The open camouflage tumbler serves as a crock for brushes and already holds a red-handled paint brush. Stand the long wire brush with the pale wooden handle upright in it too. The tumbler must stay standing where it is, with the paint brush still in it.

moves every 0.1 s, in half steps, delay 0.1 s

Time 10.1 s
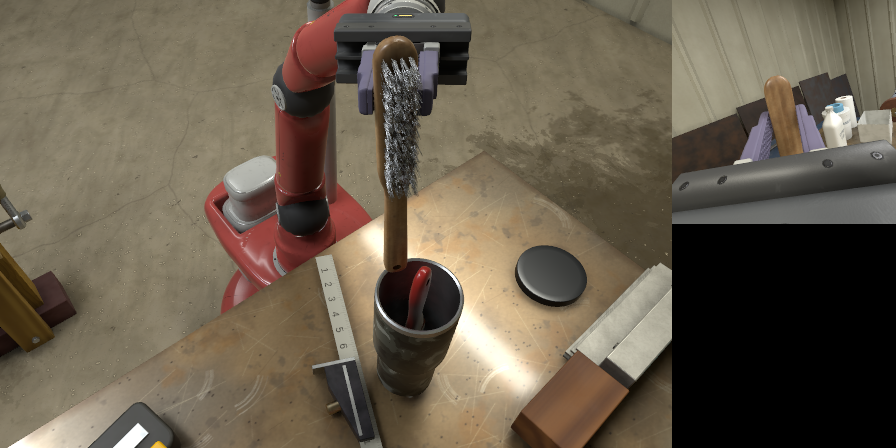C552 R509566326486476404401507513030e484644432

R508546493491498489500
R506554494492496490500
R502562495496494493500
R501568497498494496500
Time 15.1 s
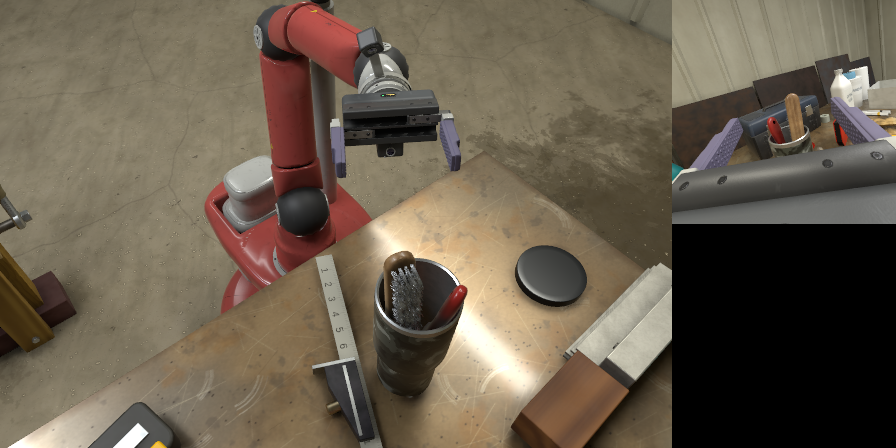C552 R514608351502479402400504498110e472649479

hold
hold
hold
hold
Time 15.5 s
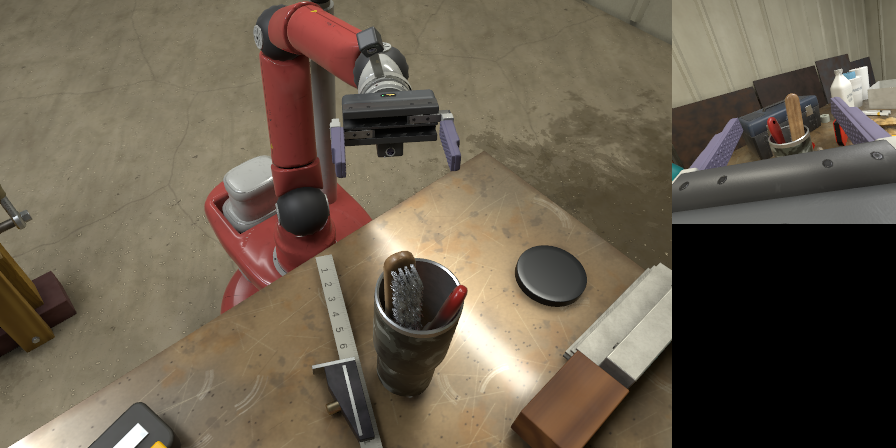C552 R514608351502479402400504498110e472649479

hold
hold
hold
hold
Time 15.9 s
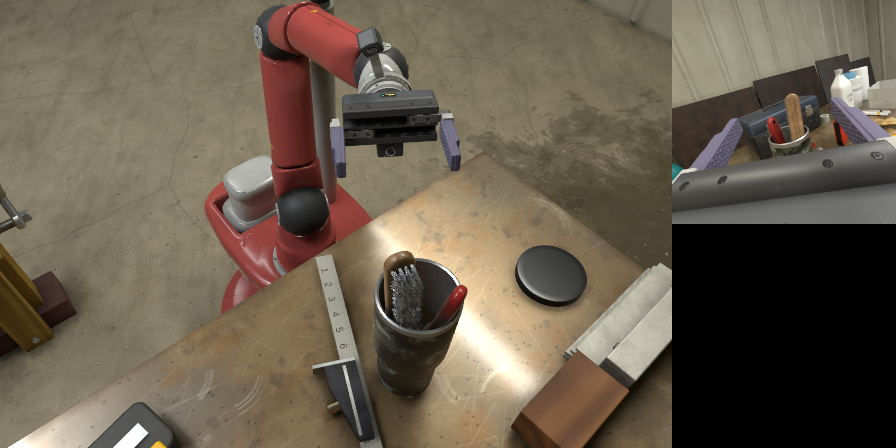C552 R514608351502479402400504498110e472649479

done
